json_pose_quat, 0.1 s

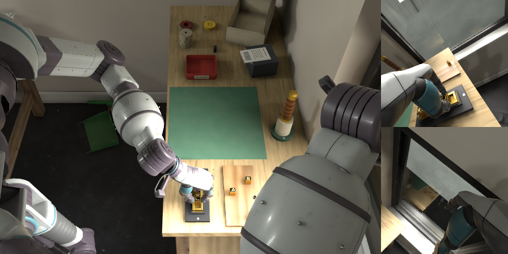R 756 -277 590, 0 0 -100, 100 0 0, 119, tips 21 -14 152, 30 130 154, 6 130 155. L 490 24 50, 2 -1 -100, -100 8 -2, 7, tips 22 -38 153, 25 -76 155, 9 -56 79. Base. Camera 344 -610 1244, 12 61 -78, 98 -18 1
{"right": {"position": [0.756, -0.277, 0.590], "rotation": [0.000, 0.707, 0.708, -0.001], "gripper": 0.119, "thumb": [0.021, -0.014, 0.152], "index": [0.030, 0.130, 0.154], "middle": [0.006, 0.130, 0.155]}, "left": {"position": [0.490, 0.024, 0.050], "rotation": [0.002, -0.678, 0.735, -0.009], "gripper": 0.007, "thumb": [0.022, -0.038, 0.153], "index": [0.025, -0.076, 0.155], "middle": [0.009, -0.056, 0.079]}, "base": [0.000, 0.000, 0.000]}

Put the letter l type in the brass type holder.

{"left": {"gripper": 0.010, "thumb": [0.023, -0.036, 0.153], "index": [0.025, -0.078, 0.155]}}
